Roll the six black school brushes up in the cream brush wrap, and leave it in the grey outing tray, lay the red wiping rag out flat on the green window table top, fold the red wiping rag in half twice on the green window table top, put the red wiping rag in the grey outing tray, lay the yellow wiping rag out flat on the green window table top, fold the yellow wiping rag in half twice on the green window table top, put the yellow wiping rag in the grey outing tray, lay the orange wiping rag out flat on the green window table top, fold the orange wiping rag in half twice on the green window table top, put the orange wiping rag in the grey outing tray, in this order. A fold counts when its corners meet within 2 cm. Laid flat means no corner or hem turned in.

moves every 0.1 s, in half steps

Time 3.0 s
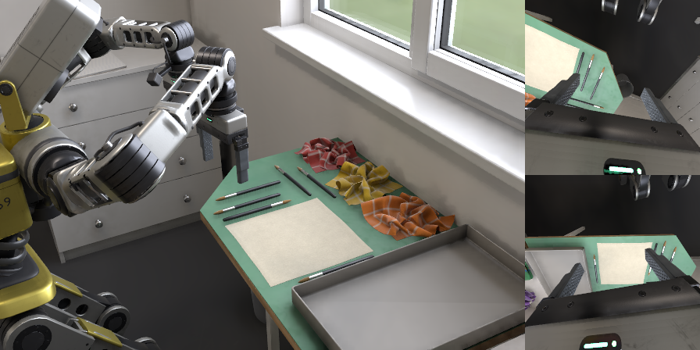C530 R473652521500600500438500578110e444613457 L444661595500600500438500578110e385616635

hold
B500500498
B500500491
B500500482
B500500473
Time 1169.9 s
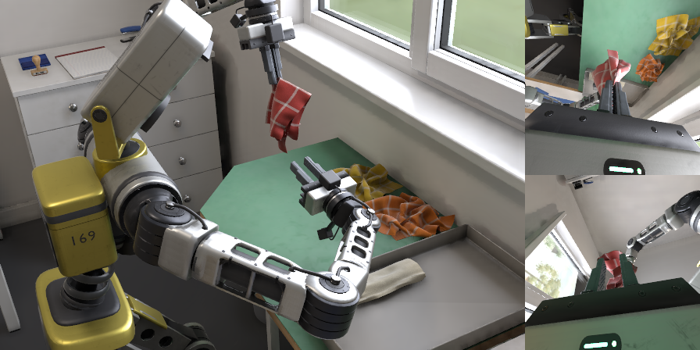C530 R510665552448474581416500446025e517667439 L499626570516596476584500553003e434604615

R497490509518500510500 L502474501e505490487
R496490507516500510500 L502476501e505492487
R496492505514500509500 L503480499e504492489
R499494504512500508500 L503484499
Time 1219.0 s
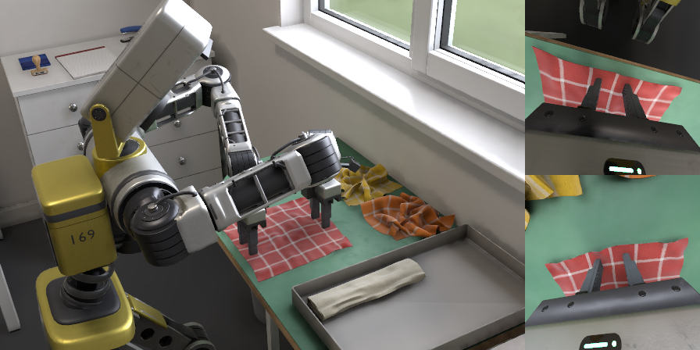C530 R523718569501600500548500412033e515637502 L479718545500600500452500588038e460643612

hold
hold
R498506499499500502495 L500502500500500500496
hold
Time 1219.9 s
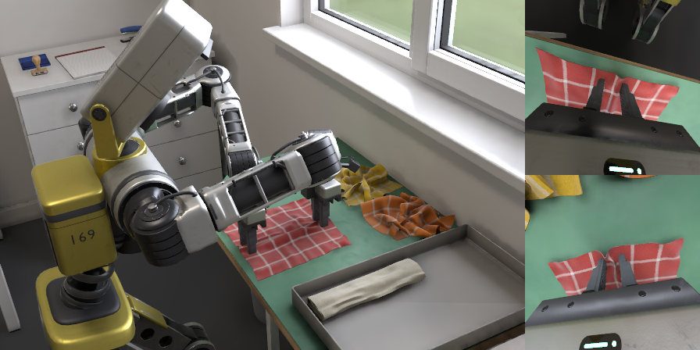C530 R523718569501600500548500412023e516637502 L479718545500600500452500588028e460643612

hold
R500506500499500502494 L500502500500500500494
hold
hold
hold
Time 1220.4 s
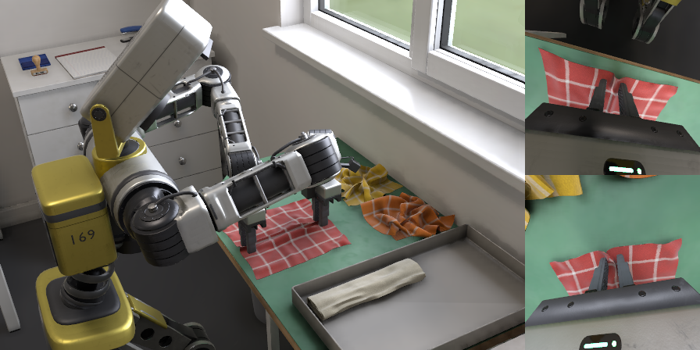C530 R523718569500600500548500412017e516637502 L479718545500600500452500588022e460643612

R498506499500500500495 L500502500500500500495
hold
hold
hold
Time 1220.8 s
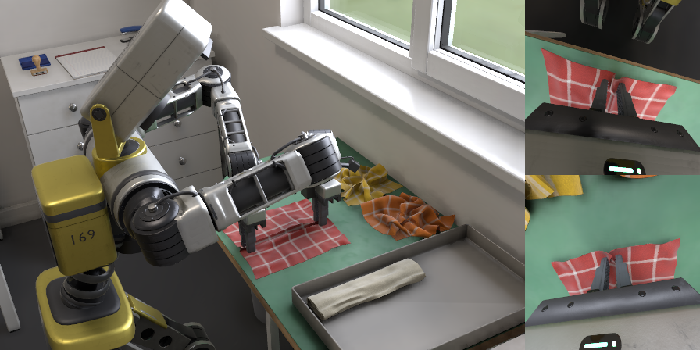C530 R523718569501600500548500412012e516637502 L479718545500600500452500588018e460643612

R501506498499500502494 L500502500499500502494
R501506498499500502494
hold
R500506500500502500500
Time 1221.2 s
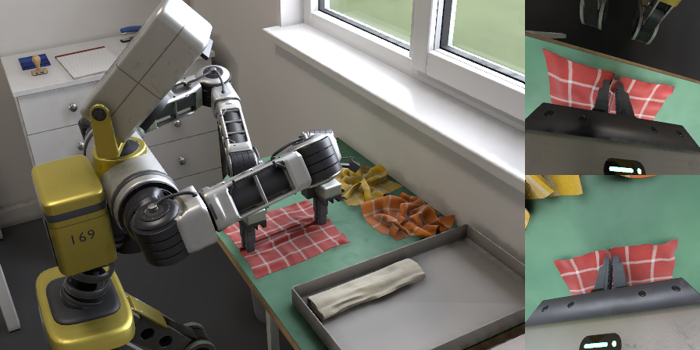C530 R523718569500600500548500412004e516637502 L479718545500600500452500588012e460643612

hold
hold
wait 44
L499502502500500500494
L499502502500500500494
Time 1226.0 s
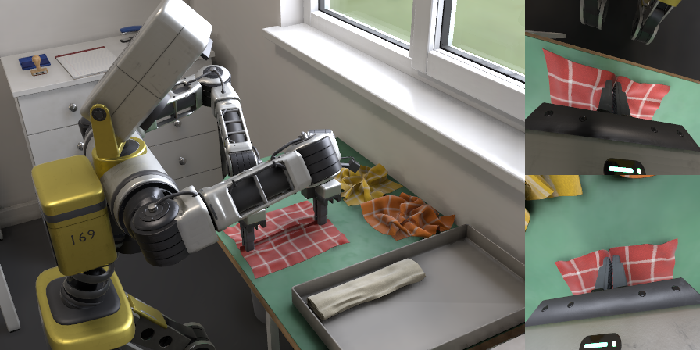C530 R523718569500600500548500412004e516637502 L479718545500600500452500588003e460643612

hold
hold
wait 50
R501498498 L500496500500502500500
R501490498499500502500 L500486500
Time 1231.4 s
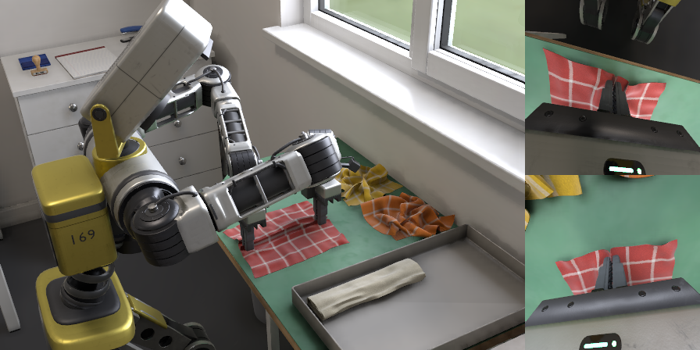C530 R523718569500600500548500412003e516637502 L479717545500600500453500588003e460643612

R500478500499500502495 L500476500
R500468500 L500468500500500500495
R500462500500502500500 L500464500
R500460500 L500460500
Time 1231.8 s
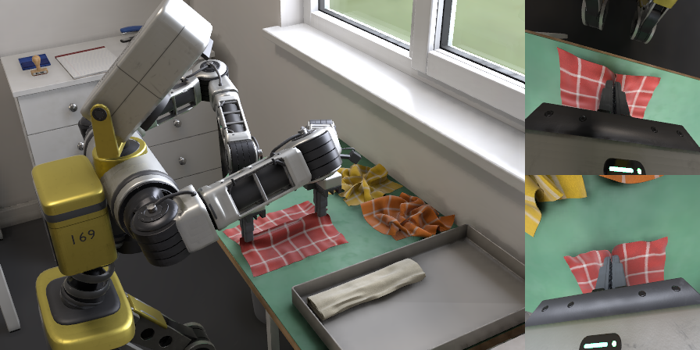C530 R523711569499600500547500412002e515634501 L479710545500600500453500588002e459640612

R500456500 L500456500
R500456500499500502500 L500454500500502500500
R500454500 L500454500
R500454500 L500454500e490470499
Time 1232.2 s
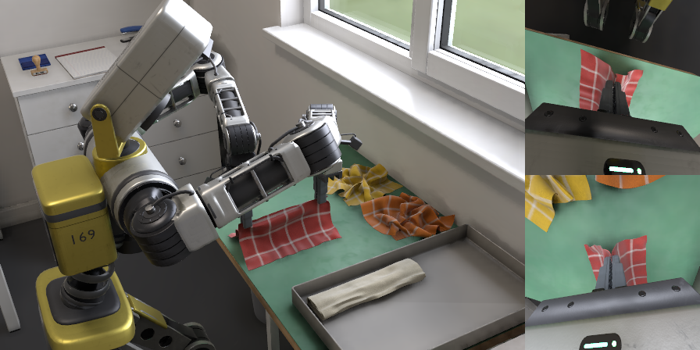C530 R523701569499600500547500412002e515630500 L479701545500600500453500589002e457635613

R500454500 L500454500
R500456500499502502500 L500456500
R501456498e492474499 L501458498
R501460496 L502462494
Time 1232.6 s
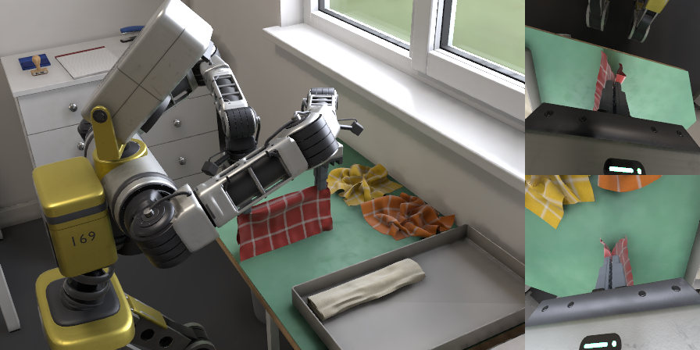C530 R523692569498600500546501411002e513626499 L479691545500600500453500588002e455630613

R505464491 L505464491500502500500
R506468487499500502500 L506468489
R508472484 L507472486
R511476480 L509476480
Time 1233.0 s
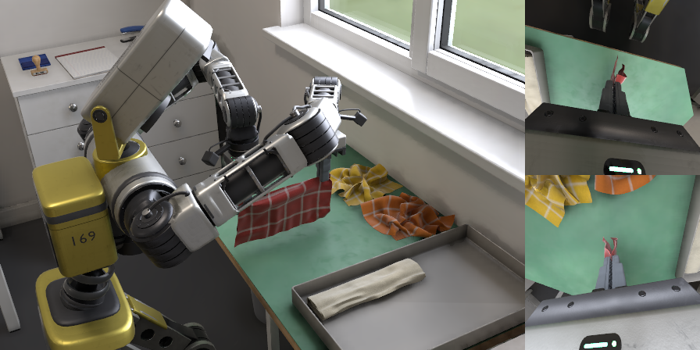C530 R524685566497600499546501411002e513622496 L481685542500600500454500589002e456626611

R513480473 L513480475
R515484467497502501500 L514484471
R519490464 L515490467500502500500
R519496462 L517494463
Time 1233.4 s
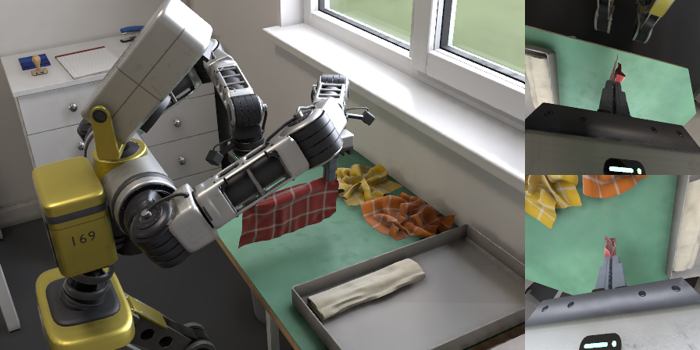C530 R528682559497600498546500411002e514620490 L484682536499600500455500589002e459625605

R520498460 L517498462
R520498460 L517500463
R519500462 L518502466
R518504466499502502500 L517502468
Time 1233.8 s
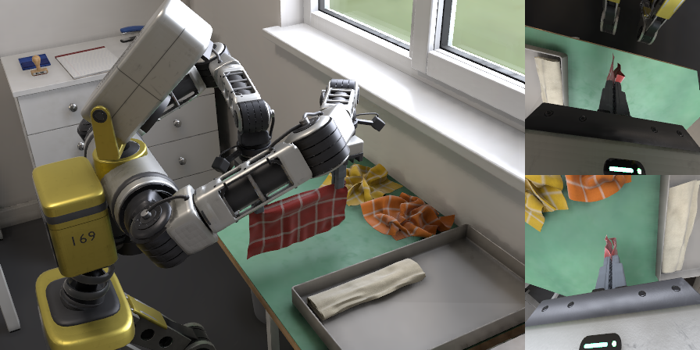C530 R532682551497600498546500411002e517620482 L488682528500600500455500589002e463624597

R515504469 L513502473
R511504474 L510502476
R508502482 L506502483500502500500
R506502489 L504502489
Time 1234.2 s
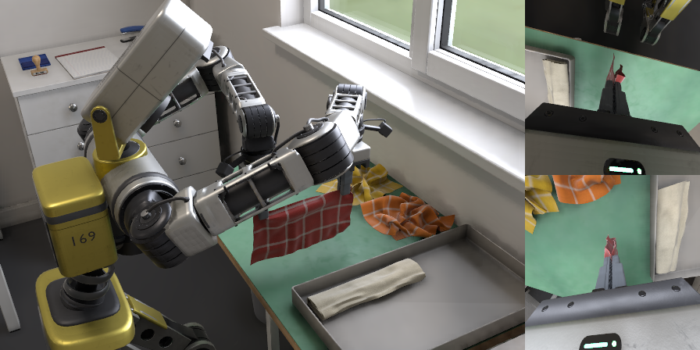C530 R534683546496600498545500411002e518620478 L490682524500600500455500590002e466625592

R504502495
L501502498
hold
hold
